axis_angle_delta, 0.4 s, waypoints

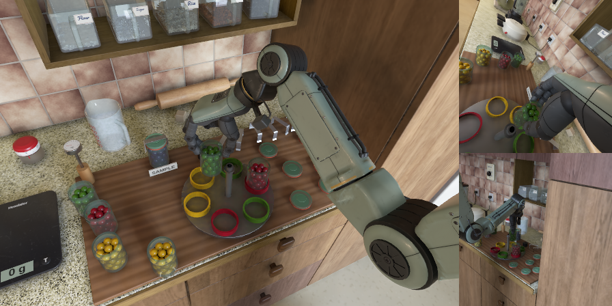R 616 104 152, 1 0 -100, 72 70 1, 47, tips 20 23 149, 31 89 150, 8 89 150, -14 52 67. Base. Camera 185 336 654, 58 -38 -73, -51 -86 4

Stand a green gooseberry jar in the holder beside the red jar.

position: 1.2 -6.3 -2.3; rotation: -0.09 0.03 1.00 4.3; gripper: 3.2; thumb: 0.2 2.5 -0.6; index: -0.2 -1.4 -0.3; middle: 0.0 -1.2 -0.3; ring: 0.0 0.0 0.0
base: 0.0 0.0 0.0
